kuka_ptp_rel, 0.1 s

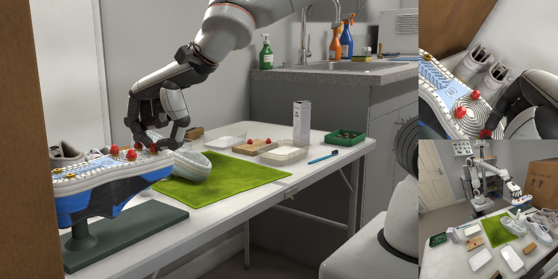R joints -37 -12 125 -45 36 42, 499 268 858, 11 3 -99, 97 19 12, 2, tips 24 50 155, 26 82 157, 9 63 91, -14 60 81, -31 59 74. Torso joints 282. Base. Camera -112 767 1072, 66 -71 -24, -74 -67 -3

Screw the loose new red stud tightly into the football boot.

PTP_REL {A1 -2.79, A2 1.94, A3 -1.75, A4 -6.11, A5 7.77, A6 8.14}
GRIP(0.0)
